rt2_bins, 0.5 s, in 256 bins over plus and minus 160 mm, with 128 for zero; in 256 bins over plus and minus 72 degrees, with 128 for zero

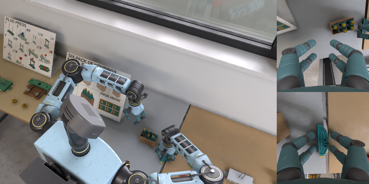R 402 -208 17, 0 0 -100, 9 -100 0, 31, tips 18 -24 130, 19 24 131, -19 23 131, -19 -24 131. L 405 -1 191, 0 0 -100, -13 -99 0, 30, tips 19 23 131, 19 -23 131, -19 -23 131, -19 23 131. Base. Camera -215 -414 1290, 54 34 -77, 56 -83 2

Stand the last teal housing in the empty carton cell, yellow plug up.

0 128 128 128 128 128 128 213 128 132 128 128 124 128 128 123 128 128 132 128 128 128 128 128 128 128 187 128 128 128 128 128 128 128 128 128 128 128 128 128 128 128
